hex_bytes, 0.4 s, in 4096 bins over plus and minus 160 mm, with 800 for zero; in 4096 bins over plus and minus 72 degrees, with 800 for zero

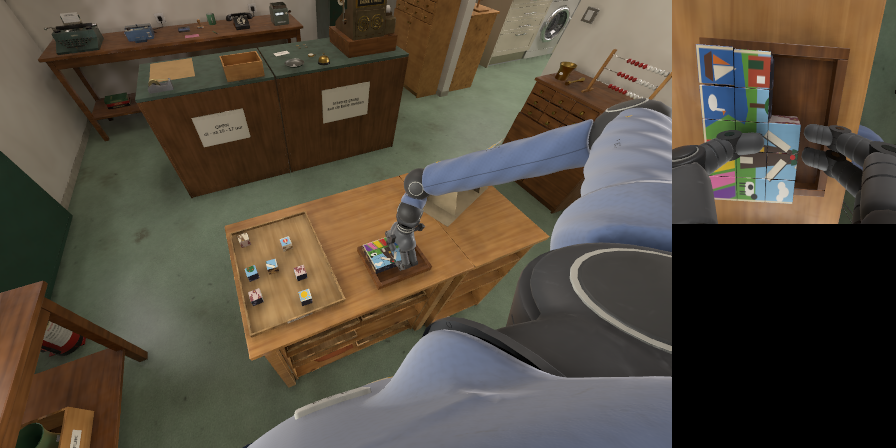R 232 901 582, 1 100 1, 38 0 -93, 45, tips 0 -35 158, 15 32 161, -15 33 160. Base. Head -28 50. Camera 958, 0 77 64, 100 0 0

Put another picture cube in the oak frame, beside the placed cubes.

7FC7F87A3800800800B20800800800800800800800800800800800800800800
